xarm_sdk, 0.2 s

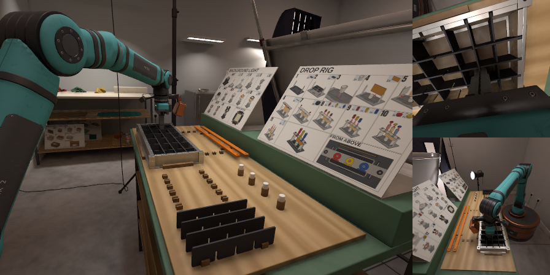R 675 606 49, 0 0 -100, 18 98 0, 2. Camera 314 -360 299, 52 81 -27, 85 -53 5
arm.set_servo_cartesian([675.3, 606.2, 48.7, 179.9, 0.1, 169.8])
arm.set_gripper_position(14)

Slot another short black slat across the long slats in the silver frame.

arm.set_servo_cartesian([675.2, 606.3, 47.2, 179.9, 0.1, 169.8])
arm.set_gripper_position(0)
